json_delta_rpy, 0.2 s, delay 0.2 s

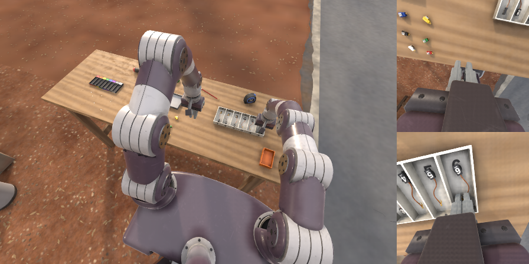R 589 -133 18, 0 0 -100, 2 -100 0, 6. L 446 220 183, -1 0 -100, 1 -100 0, 12. Camera 6 25 839, 47 18 -86, 36 -93 0

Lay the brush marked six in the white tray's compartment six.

{"right": {"position": {"x": -0.6, "y": -0.1, "z": -0.1}, "grip": 0.22}}
